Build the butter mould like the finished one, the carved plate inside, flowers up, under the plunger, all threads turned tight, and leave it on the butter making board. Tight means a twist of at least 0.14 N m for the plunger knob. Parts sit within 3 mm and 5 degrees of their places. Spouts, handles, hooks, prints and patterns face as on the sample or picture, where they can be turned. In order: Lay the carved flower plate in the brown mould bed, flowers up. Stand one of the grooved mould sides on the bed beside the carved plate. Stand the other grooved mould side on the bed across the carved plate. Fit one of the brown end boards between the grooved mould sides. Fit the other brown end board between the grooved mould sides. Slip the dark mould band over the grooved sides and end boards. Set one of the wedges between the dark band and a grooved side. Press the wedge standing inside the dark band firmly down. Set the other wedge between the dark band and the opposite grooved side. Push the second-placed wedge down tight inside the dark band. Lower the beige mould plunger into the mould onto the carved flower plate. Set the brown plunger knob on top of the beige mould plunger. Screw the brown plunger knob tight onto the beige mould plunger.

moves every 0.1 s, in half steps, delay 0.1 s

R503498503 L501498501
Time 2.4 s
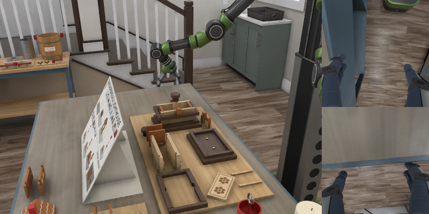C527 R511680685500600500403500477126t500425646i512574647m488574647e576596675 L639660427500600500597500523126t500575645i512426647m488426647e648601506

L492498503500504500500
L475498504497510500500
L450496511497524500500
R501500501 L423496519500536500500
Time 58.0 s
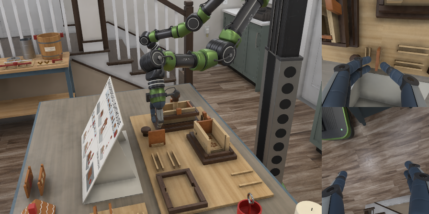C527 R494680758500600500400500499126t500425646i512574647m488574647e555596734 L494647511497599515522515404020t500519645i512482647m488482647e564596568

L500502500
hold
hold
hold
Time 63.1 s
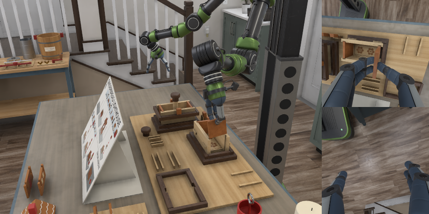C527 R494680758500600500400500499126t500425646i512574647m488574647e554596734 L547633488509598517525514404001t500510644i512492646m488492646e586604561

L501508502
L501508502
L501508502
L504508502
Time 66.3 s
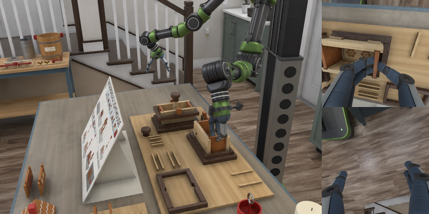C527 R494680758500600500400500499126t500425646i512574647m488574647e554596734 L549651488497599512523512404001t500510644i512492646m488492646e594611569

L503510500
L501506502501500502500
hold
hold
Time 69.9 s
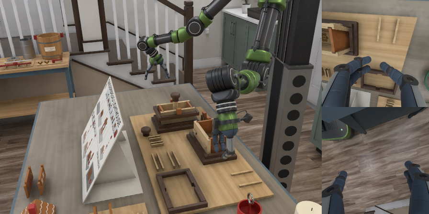C527 R492680725500600500400500499126t500425646i512574647m488574647e553596702 L547645455496599514523514404019t500519645i512482646m488482647e591610534

hold
hold
hold
hold
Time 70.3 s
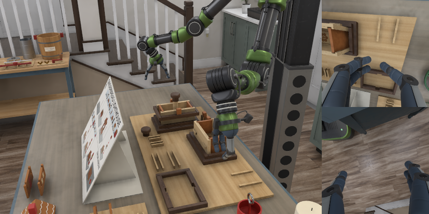C527 R492680726500600500400500499126t500425646i512574647m488574647e553596702 L547644455496599514523514404019t500519645i512482646m488482647e591610534

hold
L497502497500488500500t500504500i500496500m500496500
L490502498500474500500t500513500i500487500m500487500
L482504497499452498500t500520500i500479500m500480500
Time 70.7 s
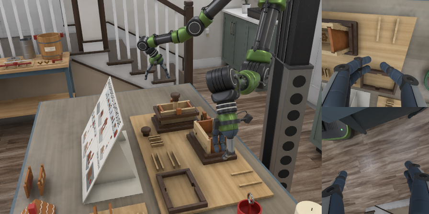C527 R492680725500600500400500499126t500425646i512574647m488574647e553596702 L547645455496599514524514404021t500520645i512482646m488481647e591610534

L476506494497432500500t500525500i500475500m500475500
L471508491497414500500t500526500i500473500m500473500
L470510486497404500500t500527500i500473500m500472500
L466510482494398500500t500527500i500475500m500475500
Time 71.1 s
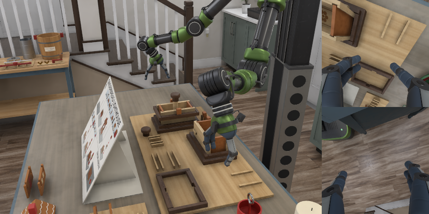C527 R492680725500600500400500499126t500425646i512574647m488574647e553596702 L543646454492599511553514417075t500547646i512455647m488455647e587607531

L466510476493396501500t500516500i500480499m500480499
L463508472491396505500t500510499
L459508464489396509500
L454510458487396516500
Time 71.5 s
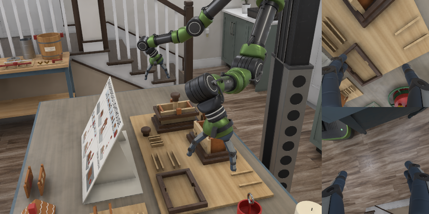C527 R492680725500600500400500499126t500425646i512574647m488574647e553596702 L537648450487599503590512457126t500572646i512427647m488427647e580601525

L451510452486396520500t500501500
L453510454490396522500
L458510463495396522500
L465510475501396520500
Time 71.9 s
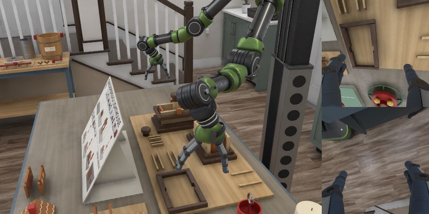C527 R492680725500600500400500499126t500425646i512574647m488574647e553596702 L528650443481597487597521511126t500575646i512426646m488426646e575592517

L474508485506396519500
L482506497512396514500
L491504508516396510500
L500502518522396505500
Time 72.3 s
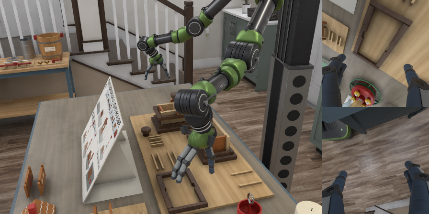C527 R492680725500600500400500499126t500425646i512574647m488574647e553596702 L523652439481596478573529561126t500575646i512426646m488426646e571583510

L505502525527398501500
L505500527527398501500
L502500524526398499500
L500500521523396499500
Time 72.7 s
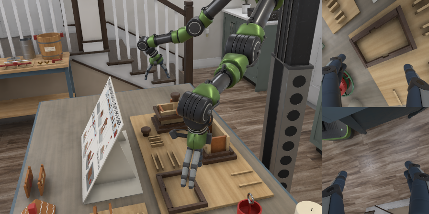C527 R492680725500600500400500499126t500425646i512574647m488574647e553596702 L523653442491598482528520594126t500575646i512426646m488426646e571576505

L496500517520394502500
L493502514517394501500
L491502511514394501500
L487504509513396502500
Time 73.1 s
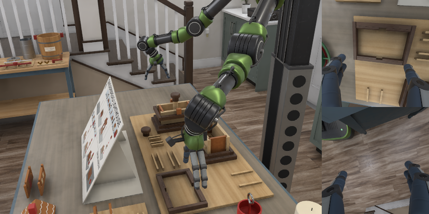C527 R492680725500600500400500499126t500425646i512574647m488574647e553596702 L522654444499600490472509595126t500575646i512426646m488426646e573576504

L484504506510396502500
L481506503508394503500
L480508501505394503500
L477510498504394505500
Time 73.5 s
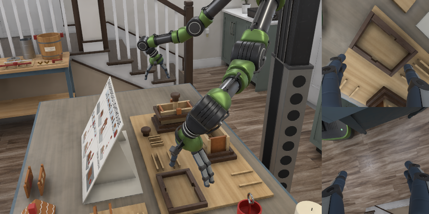C527 R492680725500600500400500499126t500425646i512574647m488574647e553596702 L519655445503600497424504565126t500575646i512426646m488426646e577584508

L473512496501396504500
L472514495501400504500
L474516494501408504500
L479518494500428503500
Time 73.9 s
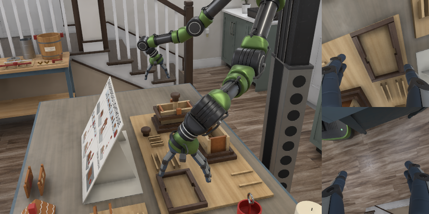C527 R492680725500600500400500499126t500425646i512574647m488574647e553596702 L515657444502600500401502513126t500575646i512426646m488426646e579591514

L486518499498448504500
L494514500498470501500
hold
hold
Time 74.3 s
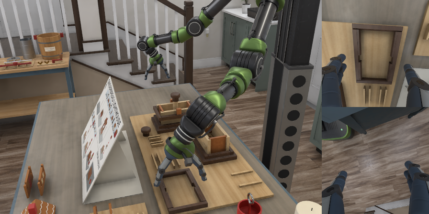C527 R492680725500600500400500499126t500425646i512574647m488574647e553596702 L512660443501600501402501479126t500575646i512426646m488426646e578594517

hold
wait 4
L501496504
hold
hold
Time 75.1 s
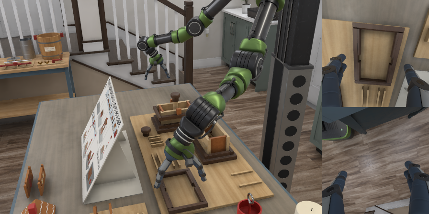C527 R492680725500600500400500499126t500425646i512574647m488574647e553596702 L512661443501600501403501477126t500575646i512426646m488426646e578594517

hold
L504506505498500501500
L504516507
L504526507
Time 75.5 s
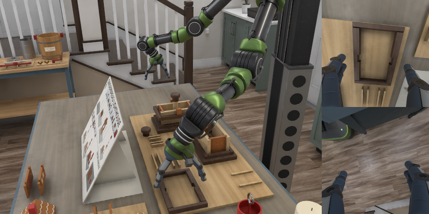C527 R492680725500600500400500499126t500425646i512574647m488574647e553596702 L512661443501600500403501477126t500575646i512426646m488426646e578594517

L504530505
L503530503
L501528502
hold
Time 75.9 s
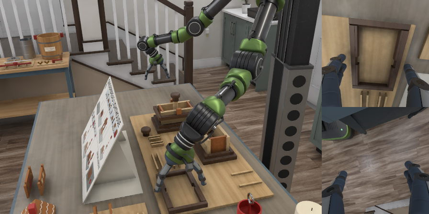C527 R492680725500600500400500499126t500425646i512574647m488574647e553596702 L512666444501600500403501477126t500575646i512426646m488426646e578594518

L503510503
hold
hold
hold
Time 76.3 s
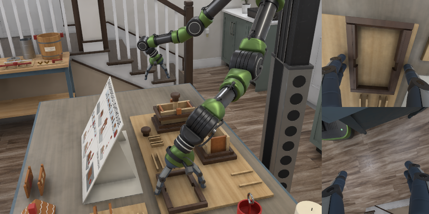C527 R492680725500600500400500499126t500425646i512574647m488574647e553596702 L512668444500600500403500477126t500575646i512426646m488426646e578594517

hold
Lt500495500i500506500m500505500
L501500502
Lt500496500i500505500m500505500
L501500502t500496500i500505500m500505500
Lt500496500i500505500m500505500
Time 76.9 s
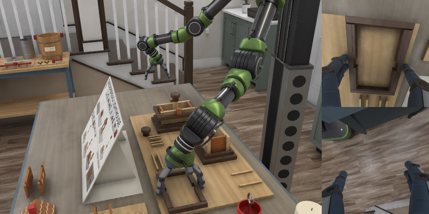C527 R492680725500600500400500499126t500425646i512574647m488574647e553596702 L512669444500600500403500477121t500570646i512432647m488431647e578594517

Lt500501500i500501500m500505500
L503486503t500488503i500509502m500509502
L503468503t500472505i500520504m500518504
L505440506t500460502i500529503m500527503
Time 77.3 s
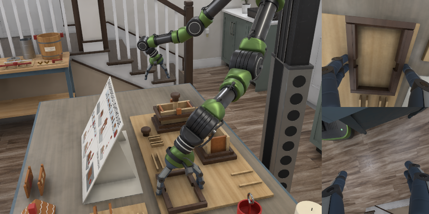C527 R492680725500600500400500499126t500425646i512574647m488574647e553596702 L512669444500600500403500477117t500569646i512435647m488435646e578594517

L508416512t500463502m500529503
L516394525500500503500i500531503m500531503
L526386543
L539394567498500504500
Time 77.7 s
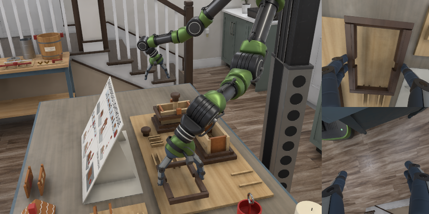C527 R492680725500600500400500499126t500425646i512574647m488574647e553596702 L513658445500600500403500477114t500565646i512434647m488434647e580597520

L551412588498500504500
L563438607500500506500
L567460619
L571478623501500504500
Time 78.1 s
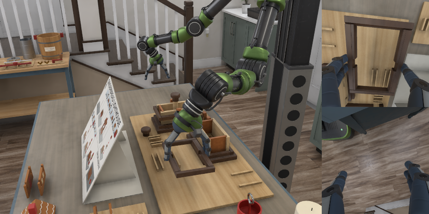C527 R492680725500600500400500499126t500425646i512574647m488574647e553596702 L519643456497600499403497477114t500565646i512434647m488434647e587607530

L572490628501500504500
L572494628501500504500
L572496628500500506500
L571498623
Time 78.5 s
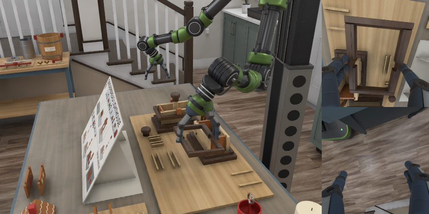C527 R492680725500600500400500499126t500425646i512574647m488574647e553596702 L530641476494600498403494477114t500565646i512434647m488434647e598616547

L567500619
L561502606500500503500
L554506594
L541514570
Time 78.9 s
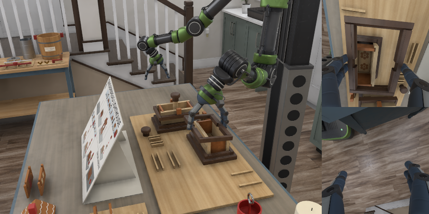C527 R492680726500600500400500499126t500425646i512574647m488574647e553596702 L540641495492600497403492477114t500565646i512434647m488434647e610621563

L527520548
L516518525
hold
hold
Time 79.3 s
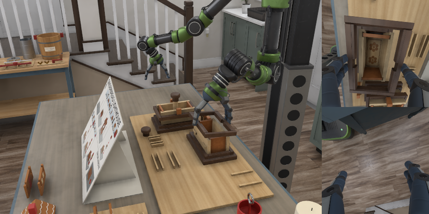C527 R492680726500600500400500499126t500425646i512574647m488574647e553596702 L546643504492600497403491477114t500565646i512434647m488434647e617622573

hold
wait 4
L503500497
hold
hold
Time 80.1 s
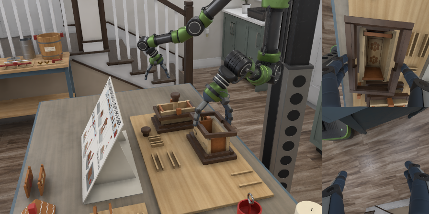C527 R492680726500600500400500499126t500425646i512574647m488574647e553596702 L546644504492600498403491477114t500565646i512434647m488434647e617622573

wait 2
L501500502
L501502502
L500506500
L502506499501500502500
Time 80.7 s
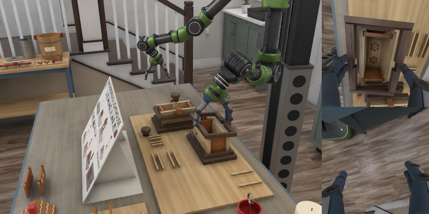C527 R492680726500600500400500499126t500425646i512574647m488574647e553596702 L546644504492600498403491477114t500565646i512434647m488434647e617622573

L502508499
L503508500
L501508502
L500508500
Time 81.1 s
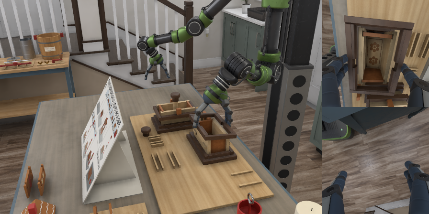C527 R492680726500600500400500499126t500425646i512574647m488574647e553596702 L546646504491600498403491477114t500565646i512434647m488434647e617622573

L497508500
L496508498
L496508498
L499508498
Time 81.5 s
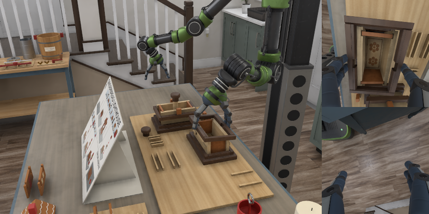C527 R492680726500600500400500499126t500425646i512574647m488574647e553596702 L545647504491600498403491477114t500565646i512434647m488434647e617622574

L500510500500500497500
L500512500500500494500i500532503m500532503
L500514500501500492500
L502514499501500492500
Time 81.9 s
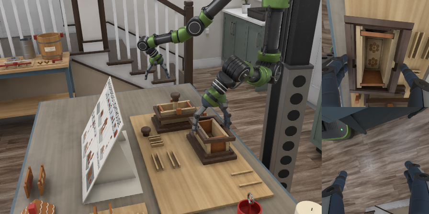C527 R492680726500600500400500499126t500425646i512574647m488574647e553596702 L545649504493600498403493477114t500565646i512434647m488434647e617622573

L502514499502500490500
L502514499502500490500
L502514499503500492500
L503514500
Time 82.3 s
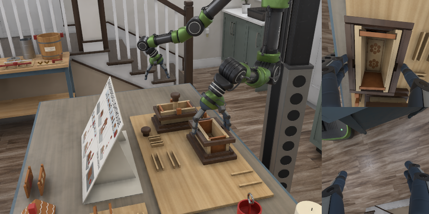C527 R492680726500600500400500499126t500425646i512574647m488574647e553596702 L545652504499600499403499477114t500565646i512434647m488434647e616622572

L503512500
L503512500
L503512500
L503510500
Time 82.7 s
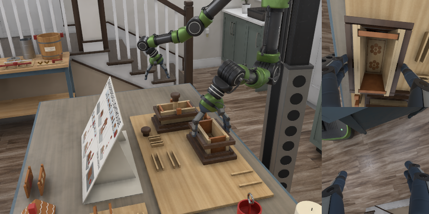C527 R492680726500600500400500499126t500425646i512574647m488574647e553596702 L545654504500600500403500477114t500565646i512434647m488434647e615622571

L503508500
hold
hold
Lt500469502i500529503m500529503
Lt500486502i500513502m500513502
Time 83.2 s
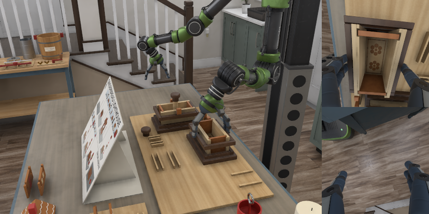C527 R492680726500600500400500499126t500425646i512574647m488574647e553596702 L545655504501600500403501477114t500565646i512434647m488434647e615622571

L503502500t500501500i500499500m500499500
Lt500502500i500498500m500498500
L502500499t500502501i500497501m500497501
L502496499t500503501i500497501m500497501
L503486500
L503474500t500502500i500499500
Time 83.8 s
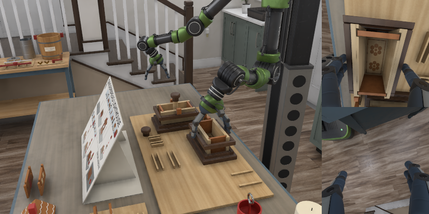C527 R492680726500600500400500499126t500425646i512574647m488574647e553596702 L545655504500600500403500477122t500569646i512430647m488430647e616622571

L503466500
L503464500t500501499
L503474500m500500499
Lt500501499
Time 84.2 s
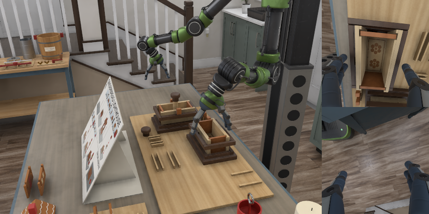C527 R492680726500600500400500499126t500425646i512574647m488574647e553596702 L545650504500600500403500477125t500571646i512429647m488429647e615622571

Lt500501500
L500496500
hold
hold
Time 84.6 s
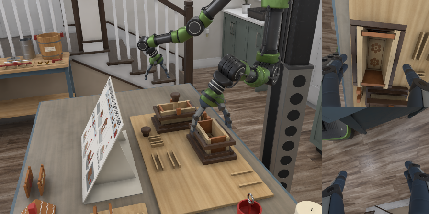C527 R492680726500600500400500499126t500425646i512574647m488574647e553596702 L545649504500600500403500477126t500572646i512429647m488429646e614622570

hold
hold
L503482500t500492500i500508500m500509501
L504462502t500489500i500511500m500513501
L502428506t500489499i500511499m500512500
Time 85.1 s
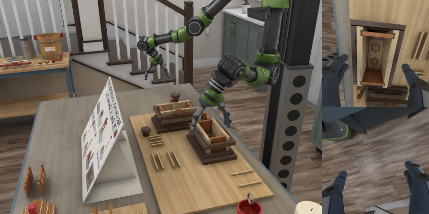C527 R492680726500600500400500499126t500425646i512574647m488574647e553596702 L545647504500600500403500477117t500568646i512434647m488434647e614622570

L504406517499502498500t500490499i500510499m500511499
L505410549500512497500t500489500i500511500m500511500
L504426581502522496500t500488500i500512500m500512500
L505454604503534495500t500488500i500512500m500512500
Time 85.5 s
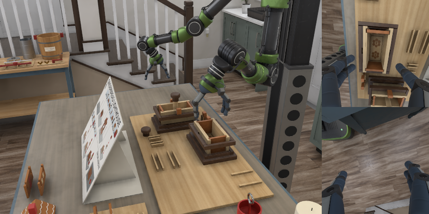C527 R492680725500600500400500499126t500425646i512574647m488574647e553596702 L545634508501600500402501480088t500554645i512448647m488449647e612622567

L507474613503544492500t500488500i500512500m500512500
L507486607503548492500t500488500i500512500m500512500
L508492601503550492500t500488500i500512500m500512500
L506494593503552492500t500488500i500512500m500512500
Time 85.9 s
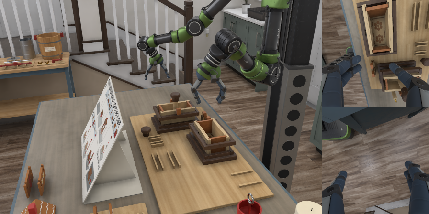C527 R492680726500600500400500499126t500425646i512574647m488574647e553596702 L545630525505600500400505503059t500539646i512462647m488463647e614622571

L506496590502552493500t500496500i500503500m500503500
L504496588501552492500t500486497i500511498m500511498
L503496587501552492500t500497500i500502500m500502500
L499494588499552493500t500488497i500510498m500510498
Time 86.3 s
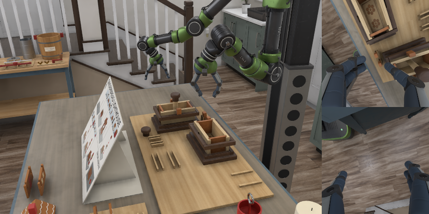C527 R492680726500600500400500499126t500425646i512574647m488574647e553596702 L546629540509600498405509531036t500526644i512473646m488474646e617622573

L497498586499550496500t500502501i500500501m500499501
L501516578499550496500t500503501
L506540563499550493500
L509564545499550490500
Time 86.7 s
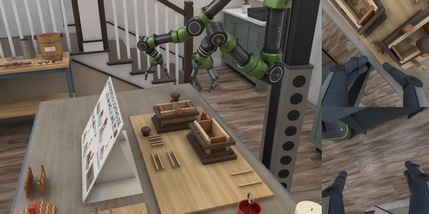C527 R492680726500600500400500499126t500425646i512574647m488574647e553596702 L546630553512599494418513556034t500526645i512474647m488475647e619622573

L509580529497548490500m500499500
L507590518498544491500
L505592509496538493500
L505582503499530496500
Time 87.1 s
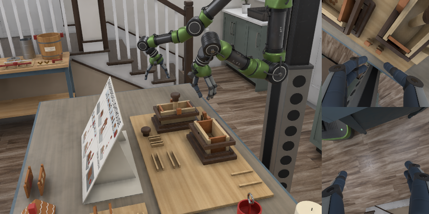C527 R492680726500600500400500499126t500425646i512574647m488574647e553596702 L547642558515598489436518574036t500527645i512474647m488474647e623622575

L504568502499522498500
L503544500
hold
L503508500500502500500
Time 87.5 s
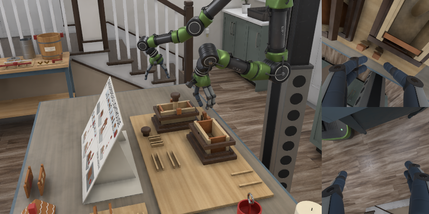C527 R492680726500600500400500499126t500425646i512574647m488574647e553596702 L547653558515598486445520581036t500527645i512474647m488473647e627621575

hold
hold
L502504499503500500500
L502508496506498500500
L502518496506498500500
